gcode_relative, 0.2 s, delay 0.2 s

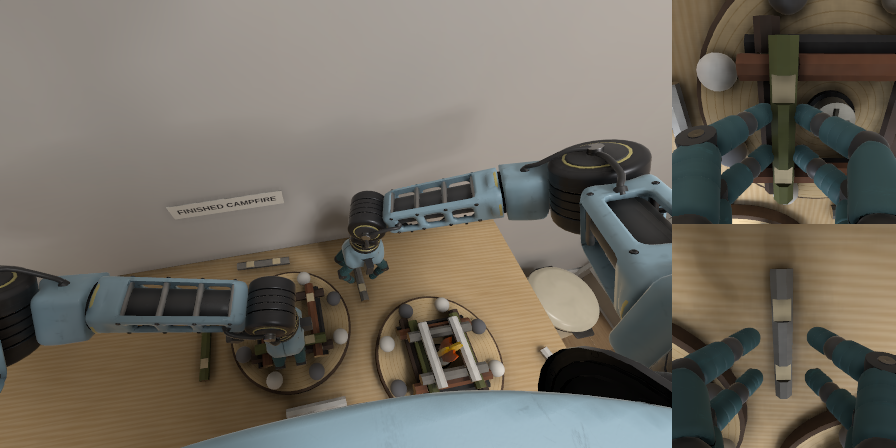R 409 -127 805, 0 0 -100, 1 -100 0, 33, tips 19 -25 131, 19 25 131, -19 25 131, -19 -25 131. L 274 47 828, 0 0 -100, 100 -2 0, 12, tips 18 14 131, 19 -15 131, -19 -15 131, -19 14 131. Base. Camera 123 -14 1463, 54 -11 -84, -19 -98 0

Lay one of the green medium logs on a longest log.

T1 G91 G1 X0.0 Y0.0 Z0.0 A0.0 B0.0 C0.0 S33.5
T2 G91 G1 X0.0 Y0.0 Z2.5 A0.0 B0.0 C0.0 S29.8
T2 M100 (thumb) 0.0 8.9 0.3
T2 M100 (index) 0.0 -9.0 0.3
T2 M100 (middle) 0.0 -9.0 0.2
T2 M100 (ring) 0.0 9.0 0.3
